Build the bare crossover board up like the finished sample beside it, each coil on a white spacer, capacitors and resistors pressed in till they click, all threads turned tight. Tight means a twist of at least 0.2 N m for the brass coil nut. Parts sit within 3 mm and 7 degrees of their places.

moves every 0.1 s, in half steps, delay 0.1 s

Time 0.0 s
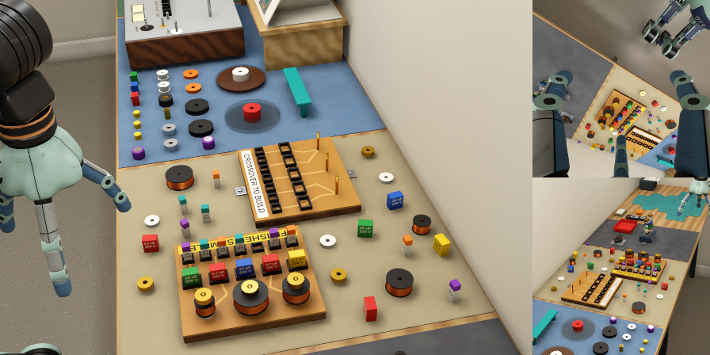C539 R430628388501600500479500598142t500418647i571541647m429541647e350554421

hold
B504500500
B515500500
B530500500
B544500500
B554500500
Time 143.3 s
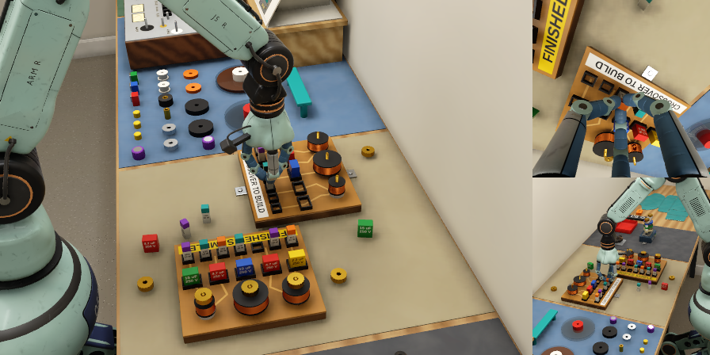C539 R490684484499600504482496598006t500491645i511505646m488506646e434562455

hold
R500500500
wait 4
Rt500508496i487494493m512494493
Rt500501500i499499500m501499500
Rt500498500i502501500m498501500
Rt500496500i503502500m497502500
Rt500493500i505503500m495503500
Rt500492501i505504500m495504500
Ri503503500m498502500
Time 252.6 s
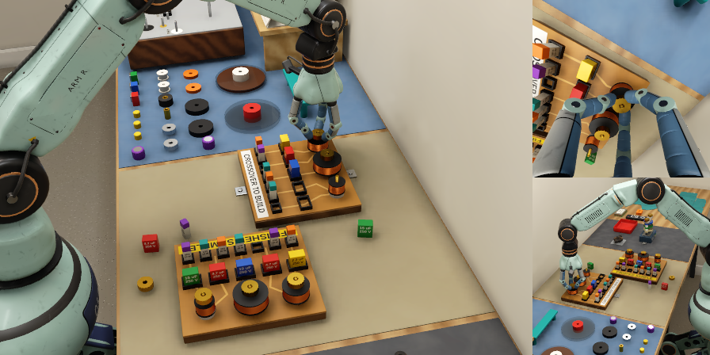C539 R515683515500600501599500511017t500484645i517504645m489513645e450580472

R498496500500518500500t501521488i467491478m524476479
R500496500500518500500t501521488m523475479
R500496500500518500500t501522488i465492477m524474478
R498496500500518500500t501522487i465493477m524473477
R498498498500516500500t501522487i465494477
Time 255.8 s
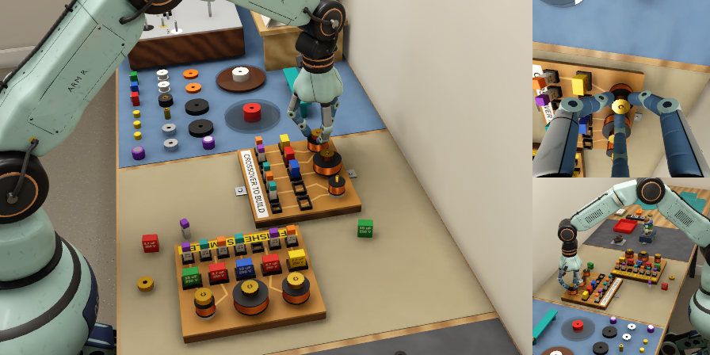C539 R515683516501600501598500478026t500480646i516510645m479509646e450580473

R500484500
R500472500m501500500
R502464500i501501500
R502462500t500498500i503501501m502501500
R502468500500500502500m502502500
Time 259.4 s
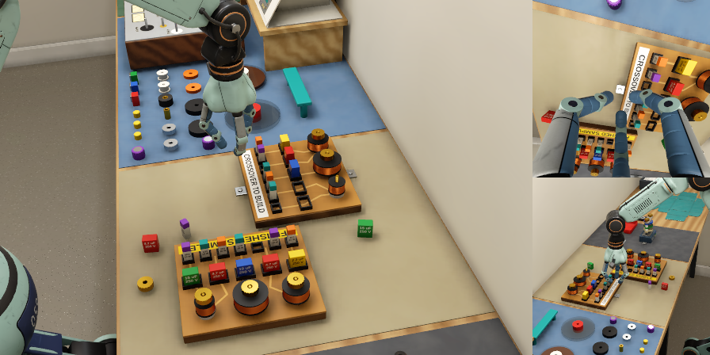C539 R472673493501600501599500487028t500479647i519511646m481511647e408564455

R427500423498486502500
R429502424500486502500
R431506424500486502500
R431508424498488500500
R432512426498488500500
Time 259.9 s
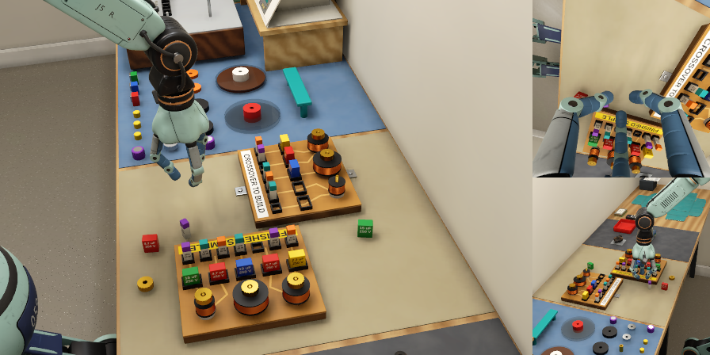C539 R452674472500600501600500500028t500478647i519511646m481511647e392555444

R439518436500490502500
R449524446500492502500
R463528461
R475528473
R486526485
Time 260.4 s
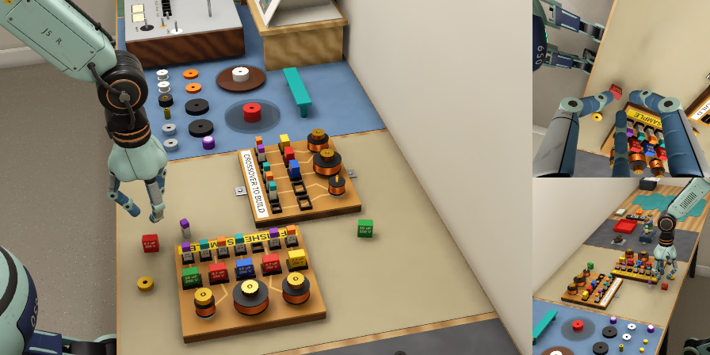C539 R437679456500600501600500508028t500478647i519511646m481511647e382551439

R493520493
R498510498
hold
hold
hold
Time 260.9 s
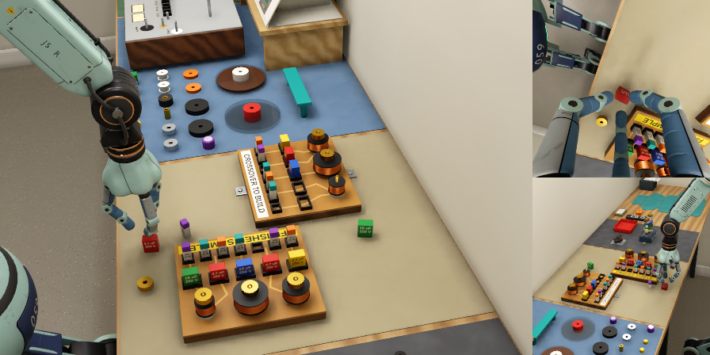C539 R435683453500600500600500508028t500478647i519511646m481511647e384552439

hold
R501510496
R503520492500504500500
R503528492
R501534496
R500528498
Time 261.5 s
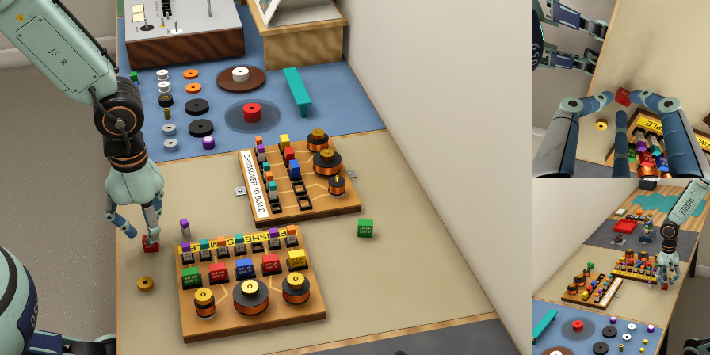C539 R436688452500600500600500507028t500478647i519511646m481511647e388553440

R502518500
R500508500
hold
hold
hold
Rt500505500i496498500m504498500
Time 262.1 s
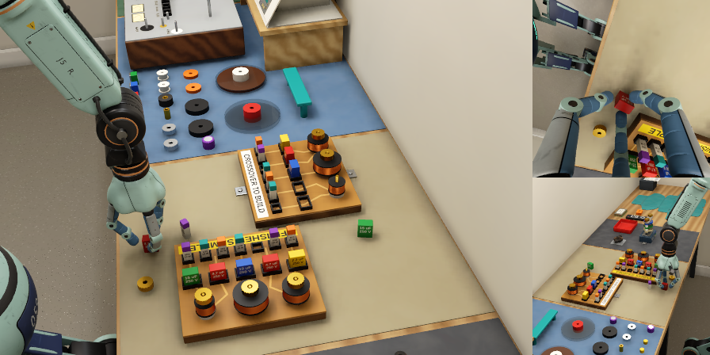C539 R436692452500600500600500507028t500478647i519511646m481511647e392555441

hold
Rt500506500i496498500m504498500
Rt500505500i496498500m504497500
Rt500505500i496498500m504497500
Ri499500500m501500500
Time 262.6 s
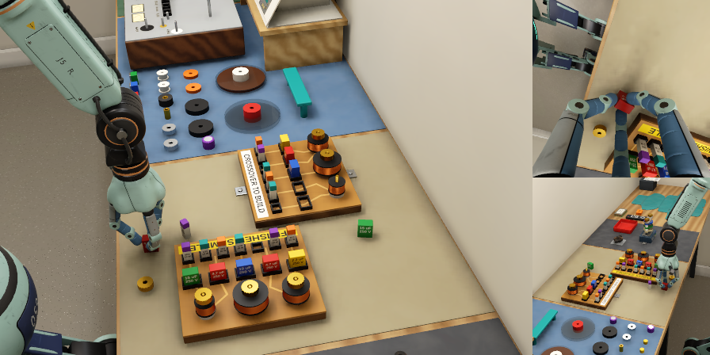C539 R436692452500600500600500507016t500485647i515508647m485508647e392555441

Rt500507496i491495495m509495495
Rt500514492i482490489m518490489
Rt500518488i476486483m524486483
Rt500517490i477487484
R500496500t500516491i478487485m523488485
R500486500
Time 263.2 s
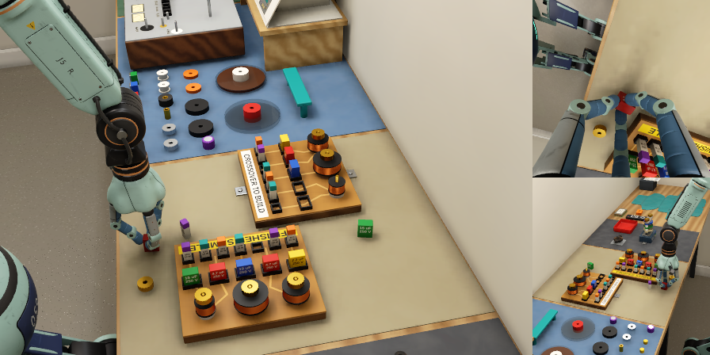C539 R436692452500600500600500507011t500489645i513507645m487507646e392555441

R500472500t500515491
R500458500
R502444500
R506434503500498500500
R523442510500490500500
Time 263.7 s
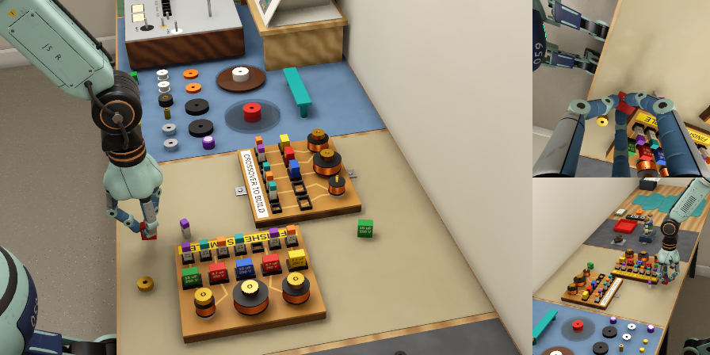C539 R436682452500600500600500507011t500489645i513507645m487507646e383552439

R549466521500478500500
R573486532500460502500
R590498539500442502500
R596500542500430500500i477488485m523489485
R596502542500424498500
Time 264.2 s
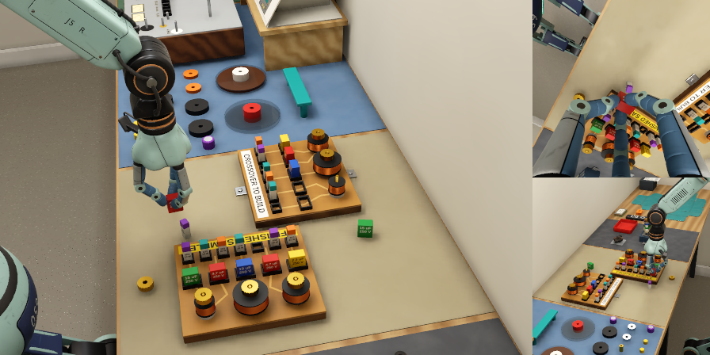C539 R451674459499600500593501536011t500489645i513507645m487507646e389553441

R598500543500422498500
R598500543500422500500
R596502542502422500500
R598502543502422498500
R596500542502424498500
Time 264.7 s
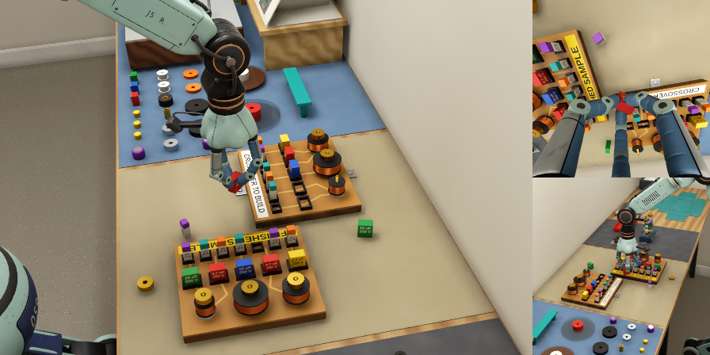C539 R477674470499600499546501589011t500489645i513507646m487507646e409563448

R592500541500428498500
R585504536500442498500
R575506532500456498500
R554514524502472498500
R530526514502486498500
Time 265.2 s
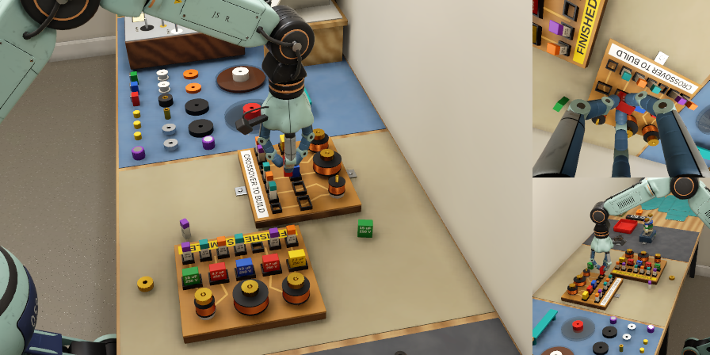C539 R501674481500600499488501599011t500489645i513507646m487507646e426577455

R511530504500496498500
R502526500t500515492i476489485m524489485
R498516500
hold
hold
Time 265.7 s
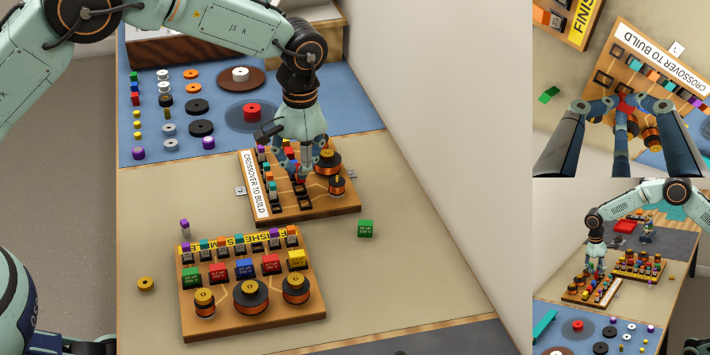C539 R505681482500600500482500598011t500489645i513508646m487507646e430583456

R500500500
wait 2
R500502500t500519488i471485478m530486478
R498506498502500502500t500520487i470485477m531486477
R496510497504500503500m531486476
R498512498504500503500
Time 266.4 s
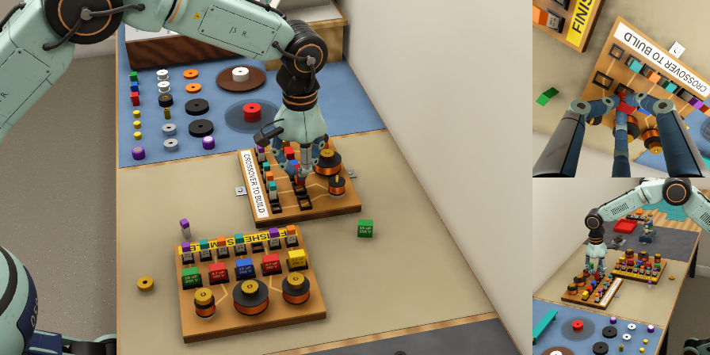C539 R505682482499600500482499598010t500490645i513508645m487508646e430583456

R498512498
R500510498
R500510500
R500510500t500519488i469485476
R500512500
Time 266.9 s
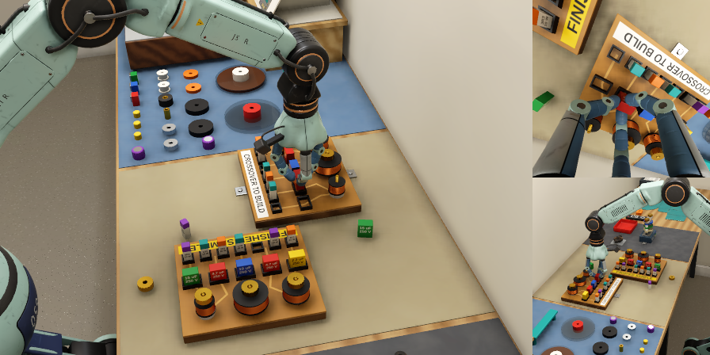C539 R505685482499600502482498598010t500490645i513507645m487508645e431584456

R500512500
R500514502
R498518502
R498520502
R500524502i469486478m531487478
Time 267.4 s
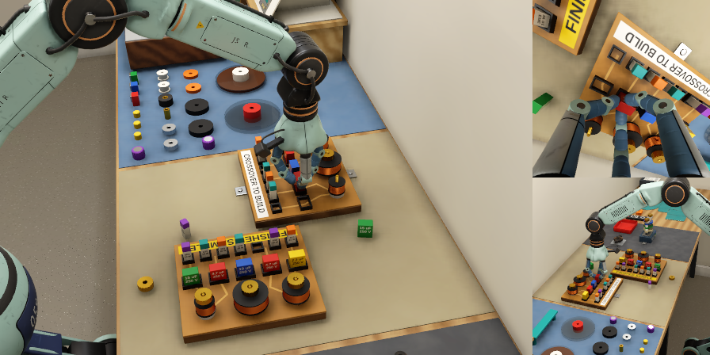C539 R505686482499600502482498598010t500490645i513507645m488507645e432584456

R500528502t500522486i471484478m528484478
R498530502
R497532504
R497530504
R497534504
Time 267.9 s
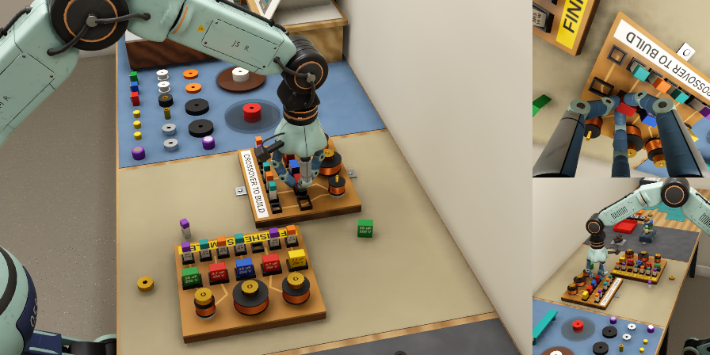C539 R505688481499600502482498598008t500490644i513505644m488506644e432585456

R502502502500500500500
R502500502500500502500
hold
hold
hold
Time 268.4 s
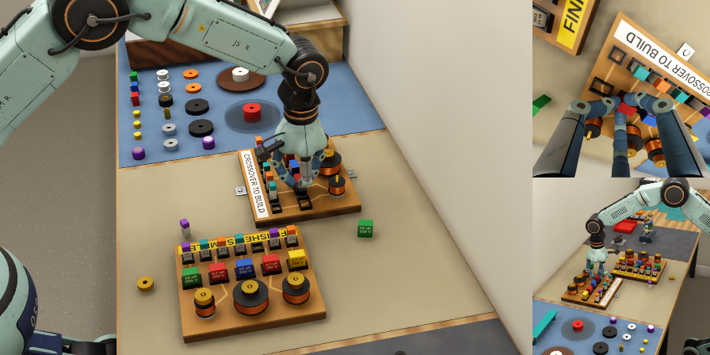C539 R505687481499600502482498598008t500491644i513505645m487506644e432585456

hold
R500500500
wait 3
Rt500518489i473487481m526486482
Rt500508496i487493493m513493493
Rt500499500i501500500m499500500
Rt500498500i502501500m498501500
Rt500496500i503502500m497502500
hold
hold
Rt500496501i501501500m499501500
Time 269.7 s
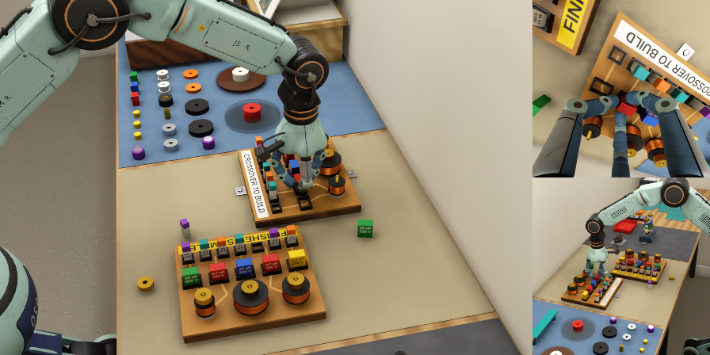C539 R505687481499600502482498598017t500487644i517507645m484508645e432585456

Rt500494502i501502501m499502501
Rt500494502i501503501m498502501
Rt500496501i501502501m498502501
R500494502t500497501i501502501
R499484504
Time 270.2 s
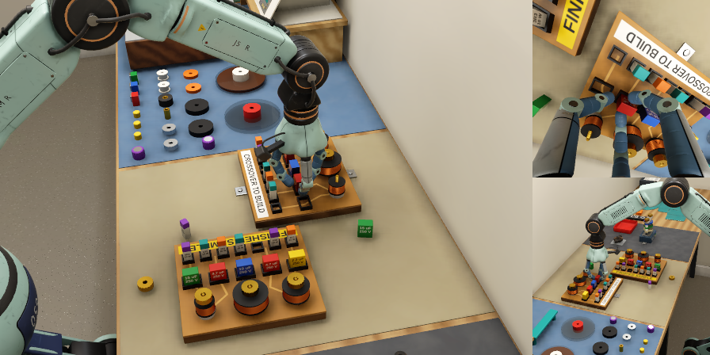C539 R505687481499600502482498598025t500480646i518510646m482510646e432585456

R505470497500504500500i501501500
R514458488500508500500
R536462470498526500500
R560474450498550500500
R574488439498564502500
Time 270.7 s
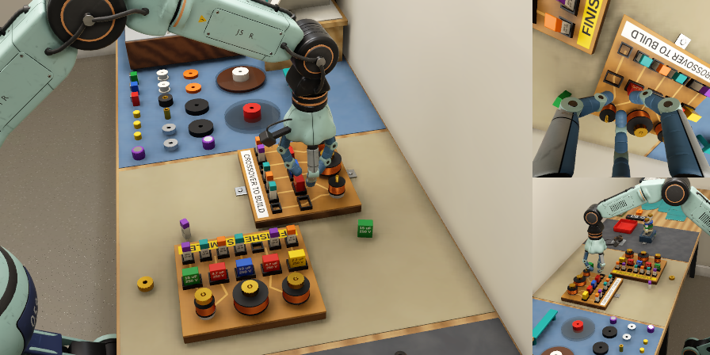C539 R510679477499600501497499600027t500478647i519511646m482510646e432584454

R579498433498570500500
R572506440496564499500
R563510447498556500500
R551516457498542498500
R538520468498524498500
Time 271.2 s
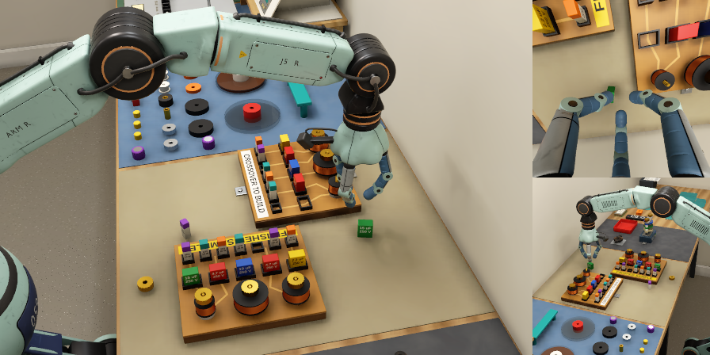C539 R529679461499600500553500585027t500478647i519511646m482510646e444601448

R524520480498512498500
R512518490
R505510497500500500500
hold
R500502500
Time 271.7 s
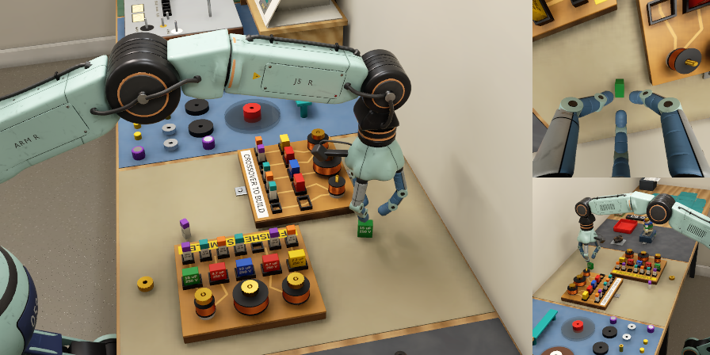C539 R534683457500600500559500580027t500478647i519511646m482510646e449609446

hold
hold
R500508498
R498520498500498500500
R498530498
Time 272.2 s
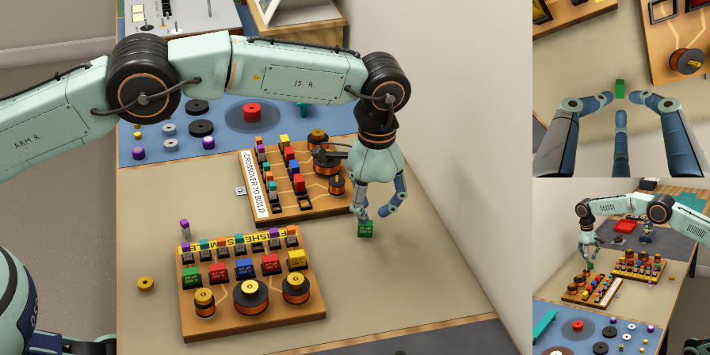C539 R534685457500600500559500581027t500478647i519511646m482510646e449610446

R498534498500498500500
R500528500
R500518500
R500508500
hold
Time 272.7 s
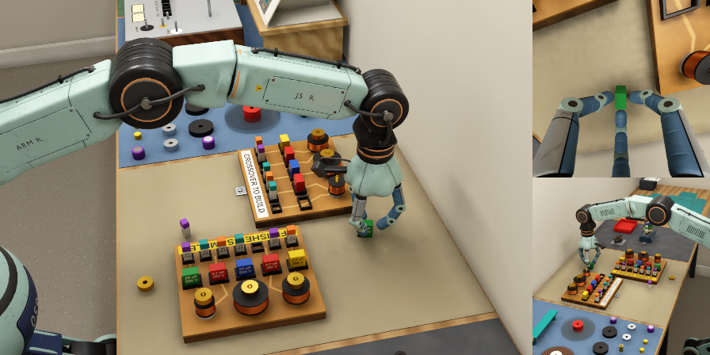C539 R534691456500600500558500581027t500478647i519511646m482510646e449611446

hold
R500500500t500505500i496497500m504498500
hold
Rt500506500i496498500
Rt500505500i496498500m504498500
Rt500501500i499500500
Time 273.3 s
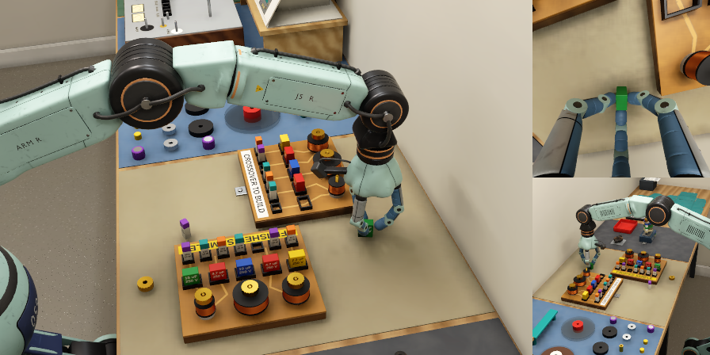C539 R534691456500600500558500581018t500484647i516509647m485508646e449611446

Rm504498500
Rt500499499i500499499m502499500
Rt500510496i490493495m508496496
Rt500516493i483489490m514492491
Rt500516493i482489490m515491490
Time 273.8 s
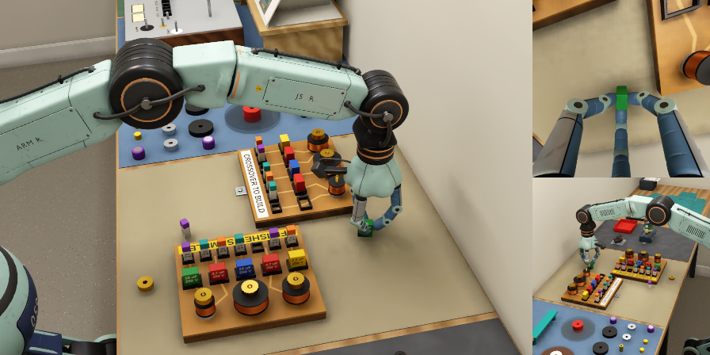C539 R534691456500600500558500581014t500485646i514509646m488507646e449611446

Rt500514493
R500492500
R498482502500502500500i483488490
R491468506500514500500
R480458510500530500500
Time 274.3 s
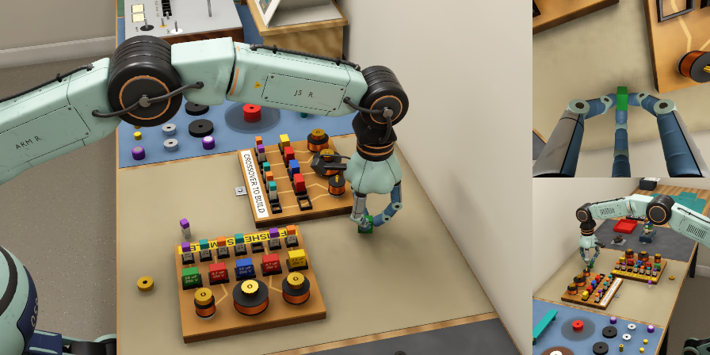C539 R533689457500600500560500580012t500486646i514509646m489506645e449610446

R466460518500556500500
R453472526500578500500
R443484532500588500500t500514493i482487489m515491491
R441490534500590500500t500516492i480486487m517490489
R441496532500590500500t500518490i478485485m519488487
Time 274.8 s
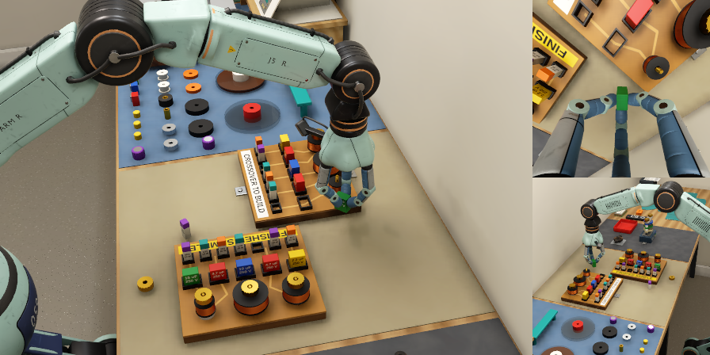C539 R522681463500600500596499529012t500486646i514509646m489506645e441595448

R446500531500584502500t500519490i477484484m520488486
R450500527500568502500
R457500525500548500500
R468500517500524500500
R480500510500508502500t500516491i480486486m517490488
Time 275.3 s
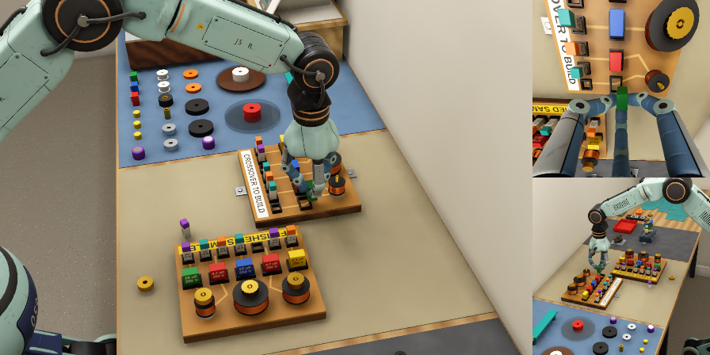C539 R508681471501600500595499468011t500487646i513509646m490506645e432583451

R491500504t500513493i484488490m514492492
hold
hold
hold
hold
R500502500504500501500t500517491i480485486m518490488
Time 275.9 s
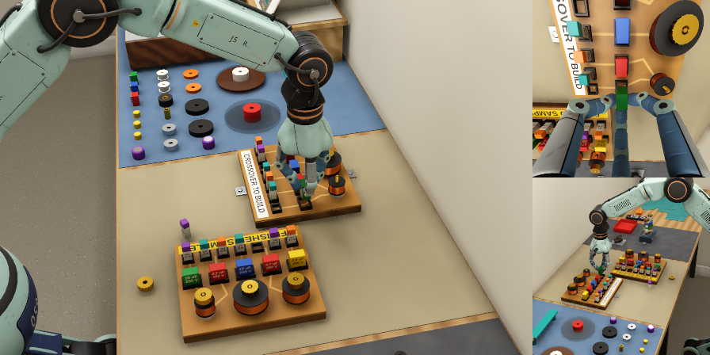C539 R506681471500600500594500467012t500486646i514509646m489506646e431581452

R498506498510500502500t500518490i479484485m519489487
R499508496514498503500i478484485
R499510496
R498512498
R500512502
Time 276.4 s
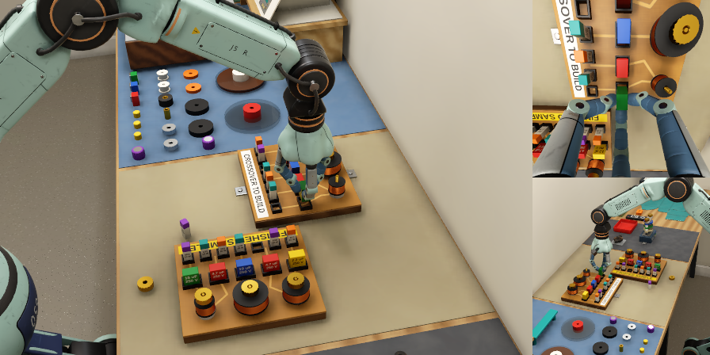C539 R506683471499600507595504468012t500486646i514509646m490506645e431582450

R500510502
R500510500
R500512498
R500514500t501519489i477483483m520488486
R500516502t501522487i474481480m523487483
